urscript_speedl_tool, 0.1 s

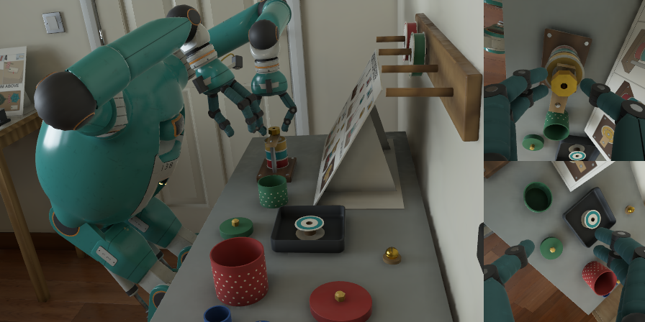R -41 315 965, 37 92 -10, 64 -33 -70, 71, tips 0 -45 145, 12 44 147, -12 43 147. L 33 403 1196, 1 100 -1, 100 -1 -6, 38, tips 0 28 145, 12 -27 146, -12 -27 146. Base. Camera 1287, -5 38 93, 99 12 0

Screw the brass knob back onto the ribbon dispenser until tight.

speedl(in_tool([0.000, 0.000, 0.000, 0.00, 0.00, 0.00]), a=5) # right
rq_move(110) # right
set_thumb([0.000, 0.000, 0.000]) # right
set_index([0.000, 0.000, 0.000]) # right
set_middle([0.000, 0.000, 0.000]) # right
speedl(in_tool([0.000, 0.000, 0.000, -0.02, 0.01, -1.98]), a=5) # left
rq_move(179) # left
set_thumb([0.000, 0.000, 0.000]) # left
set_index([0.000, 0.000, 0.000]) # left
set_middle([0.000, 0.000, 0.000]) # left
set_base([0.000, 0.000, 0.00])
